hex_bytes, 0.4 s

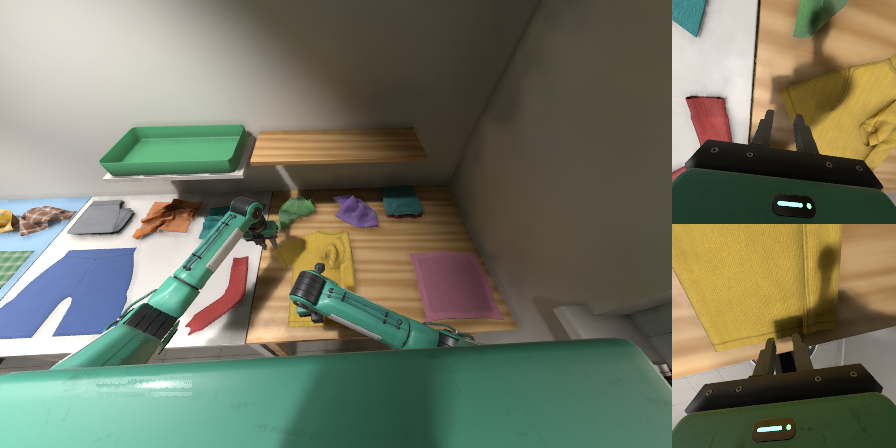R -35 726 211, 15 99 0, 99 -15 5, 25. L -250 720 463, 11 99 1, 99 -11 6, 30. Base. Head -3 52. Camera 791, 0 78 62, 100 0 0

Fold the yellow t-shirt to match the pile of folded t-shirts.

81455F7918B57FE7FFBF785B82C8B985F8164CBBA1800800800800800
